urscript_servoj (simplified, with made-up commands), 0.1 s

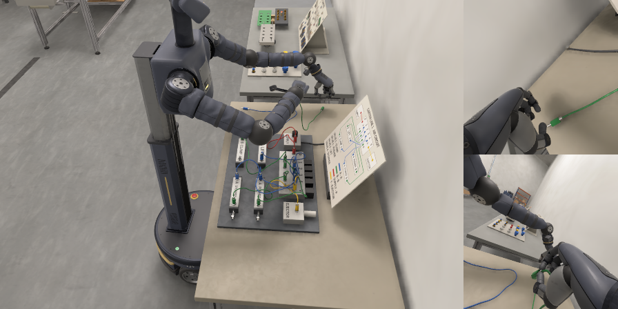R joints 68 8 -85 81 93 -27 -19, 483 220 217, -6 46 -88, 21 87 44, 0, tips 18 37 106, 19 55 108, 7 45 63, -10 43 56, -22 41 51. L joints 36 41 -19 56 64 -57 -29, 633 446 71, -2 -7 -100, -97 25 0, 12, tips 17 -28 107, 17 -66 108, 6 -43 74, -10 -40 66, -21 -39 60. Torso joints 781. Base. Camera 508 -1379 1250, -16 73 -66, 98 17 -4
right: servoj([1.1796, 0.1449, -1.4781, 1.4189, 1.6317, -0.4783, -0.3393])
right: rq_move(255)
right: set_thumb([0.018, 0.037, 0.106])
right: set_index([0.019, 0.055, 0.108])
right: set_middle([0.007, 0.045, 0.063])
right: set_ring([-0.010, 0.043, 0.056])
right: set_little([-0.022, 0.041, 0.051])
left: servoj([0.6316, 0.7076, -0.3241, 0.9701, 1.1194, -0.9981, -0.5090])
left: rq_move(223)
left: set_thumb([0.017, -0.028, 0.107])
left: set_index([0.017, -0.066, 0.108])
left: set_middle([0.006, -0.043, 0.074])
left: set_ring([-0.010, -0.040, 0.066])
left: set_little([-0.021, -0.039, 0.060])
set_torso([0.781])
set_base([0.000, 0.000, 0.0000])

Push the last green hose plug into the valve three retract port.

right: servoj([1.1796, 0.1453, -1.4781, 1.4201, 1.6316, -0.4783, -0.3388])
right: set_thumb([0.019, 0.043, 0.102])
right: set_index([0.020, 0.049, 0.104])
right: set_ring([-0.011, 0.043, 0.055])
right: set_little([-0.021, 0.042, 0.051])
left: servoj([0.6446, 0.6593, -0.3427, 0.8655, 1.0889, -0.9055, -0.5965])
left: rq_move(222)
left: set_thumb([0.017, -0.027, 0.108])
left: set_index([0.017, -0.065, 0.108])
left: set_middle([0.006, -0.044, 0.074])
left: set_ring([-0.010, -0.041, 0.065])
set_base([0.000, 0.000, -0.0003])
